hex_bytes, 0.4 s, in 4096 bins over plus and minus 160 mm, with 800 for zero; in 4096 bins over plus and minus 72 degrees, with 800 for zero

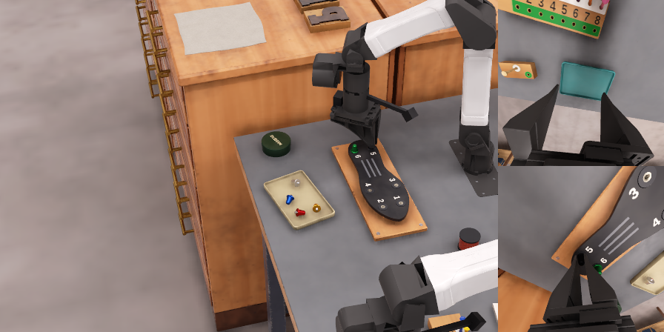R 211 1215 1459, 0 100 -1, -44 -1 -90, 12. L 207 1160 780, -1 100 4, 20 4 -98, 75. Camera 2048, -4 66 75, 100 6 0

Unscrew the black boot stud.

7EF7DE7FD81B804274F9D800800800800800800000
